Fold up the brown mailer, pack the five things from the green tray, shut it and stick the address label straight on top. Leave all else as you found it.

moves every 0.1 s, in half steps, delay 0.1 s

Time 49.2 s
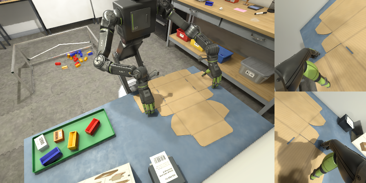C548 R510678384495599512542513410096t515488623i521606624m504606625r487607622l472604602e436636439 L619680436494599512458486590096t515512623i521395624m504395626r487393621l472395602e601632528

R497512506 L498506505
R497510506 L497508504
R496510509 L497508506
R495510512 L494508510
R491508517m501499502 L494506517
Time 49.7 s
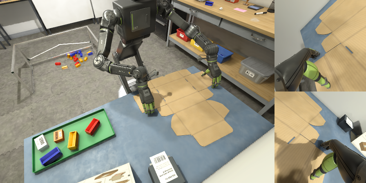C548 R510678385495599510542512410096t515488623i521606624m504608624r487607622l472604602e435637439 L618680436494599511458488590096t515513623i521394624m504393625r487393621l472395602e602632529

R488506523m501497502 L488504527
R484506529504496503500m501494502 L478504542504498503500m501505501
R479504532504494503500m500491502 L470502553504494503500m500506501
R477504533506494503500m500490502 L468500557504492503500m500507501
R478504530505494502500m500491502 L467500555504492503500
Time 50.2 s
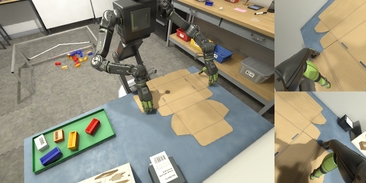C548 R507678390495599510544511411096t515488623i521606624m504610625r487607622l472604602e430637441 L614680444494599511456488589096t515512623i521394624m504390624r487393621l472395602e604635537

R480504530505492502500 L467498555503494501500m500506501
R480502530504492503500m500493502 L468498554503494501500
R478502530504492503500 L468498554503492501500
R479504528m500494501 L471498550503494501500m500502501
R484504525 L477500538m500501501
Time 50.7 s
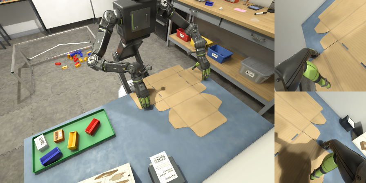C548 R502678397493599510550512414096t515488623i521606624m504605626r487607622l472604602e423637443 L606679457493599511450487586096t515512623i521394624m504396625r487393621l472395602e606638549

R488502520m500496500 L488500523m500500501
R492502511 L494500510
R496502505503498501500m499498500 Lm500501500
R497502504m499499500 Lm500501500
Rm499500500
